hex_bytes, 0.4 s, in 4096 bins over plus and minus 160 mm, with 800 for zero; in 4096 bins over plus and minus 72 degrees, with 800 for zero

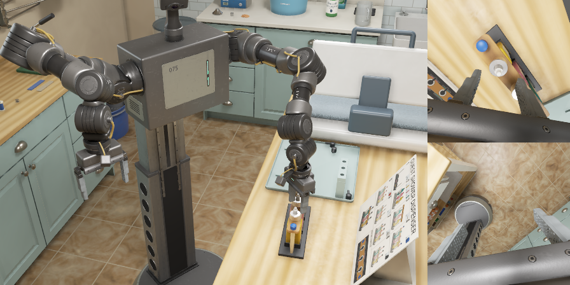R -314 823 1101, 0 100 0, -80 0 -60, 110. L 244 1055 1293, 1 100 1, -42 0 91, 57. Base. Camera 1230, -1 53 85, 100 3 0

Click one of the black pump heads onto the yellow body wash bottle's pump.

8008008008008008000004AF8F050B7DF7B84CA7B4800800800
